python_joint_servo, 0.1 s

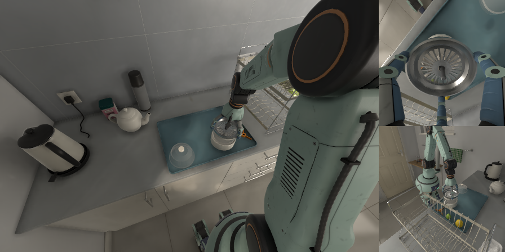R joints 19 13 115 6 41 -40, 400 -135 139, 6 0 -100, 95 29 6, 132, tips 0 -75 147, 64 37 147, -64 36 147. Torso joints 271. Base. Camera 44 185 675, 60 -21 -77, -33 -95 0
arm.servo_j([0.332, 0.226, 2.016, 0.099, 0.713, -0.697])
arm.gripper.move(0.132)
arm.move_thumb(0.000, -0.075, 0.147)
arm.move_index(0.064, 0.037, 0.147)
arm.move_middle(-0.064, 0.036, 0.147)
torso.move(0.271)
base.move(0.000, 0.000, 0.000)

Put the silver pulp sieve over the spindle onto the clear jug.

arm.servo_j([0.332, 0.241, 2.019, 0.099, 0.702, -0.697])
arm.gripper.move(0.117)
arm.move_thumb(0.000, -0.043, 0.150)
arm.move_index(0.024, 0.011, 0.147)
arm.move_middle(-0.024, 0.012, 0.147)
